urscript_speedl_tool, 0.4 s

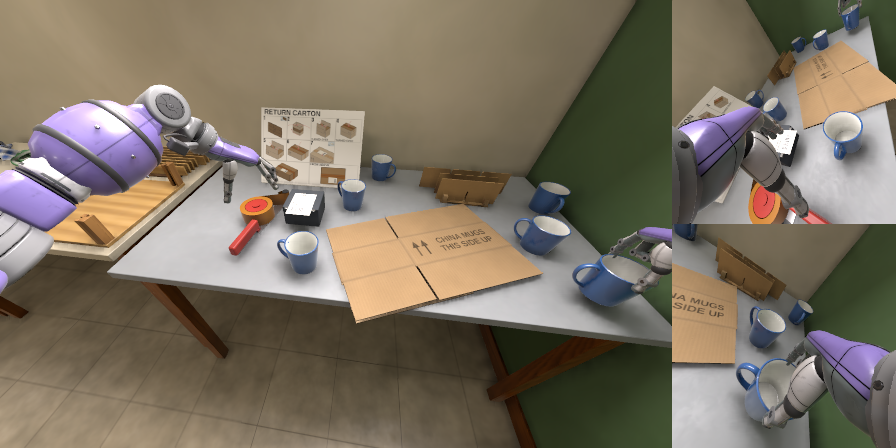R 620 387 296, 0 100 0, 34 0 94, 55, tips 15 -1 125, 15 93 126, 6 45 63, -10 43 56. L -209 305 471, 0 100 0, -84 0 -54, 96, tips 15 12 123, 21 -106 124, 4 -106 125, -13 -107 122. Base. Head 7 41. Camera 1290, 0 66 75, 100 0 0

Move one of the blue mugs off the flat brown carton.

speedl(in_tool([-0.133, -0.022, 0.036, 0.01, 0.01, -0.30]), a=5) # right
rq_move(149) # right
set_thumb([0.000, 0.000, 0.000]) # right
set_index([0.000, 0.000, 0.000]) # right
set_middle([0.000, 0.000, 0.000]) # right
set_ring([0.000, 0.000, 0.000]) # right
speedl(in_tool([0.000, 0.000, 0.000, 0.00, 0.00, 0.00]), a=5) # left
rq_move(0) # left
set_thumb([0.000, 0.000, 0.000]) # left
set_index([0.000, 0.000, 0.000]) # left
set_middle([0.000, 0.000, 0.000]) # left
set_ring([0.000, 0.000, 0.000]) # left
set_base([0.000, 0.000, 0.000])
set_head([0.00, 0.00])
